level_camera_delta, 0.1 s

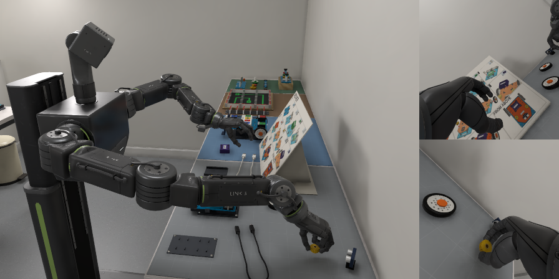R 266 608 728, 5 100 -1, 99 -6 -14, 19, tips 13 23 104, 20 56 105, 6 54 105, -8 35 47, -18 34 43. L 124 500 1195, 55 81 -19, -77 58 26, 43, tips 13 -11 104, 20 -67 105, 5 -68 105, -8 -34 55, -18 -33 50. Base. Camera 645, -1 38 92, 100 1 0

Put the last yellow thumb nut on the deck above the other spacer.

R468473523498493482484t500514496i499494498m500493498r500500500l500501500 L499500500500500500501t500500500i500500500m500500500r500500500l501500500 B500500500
